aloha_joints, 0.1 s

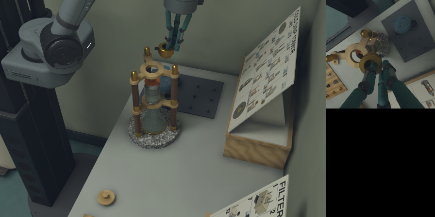R joints 35 -74 24 85 -27 93 -2, 455 125 1118, -11 -7 -99, -21 98 -5, 16. Torso joints 831. Camera 726 -842 1852, -21 67 -72, 95 30 0
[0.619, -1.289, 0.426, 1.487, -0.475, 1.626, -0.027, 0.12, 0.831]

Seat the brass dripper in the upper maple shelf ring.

[0.622, -1.271, 0.412, 1.491, -0.485, 1.675, 0.017, 0.06, 0.831]
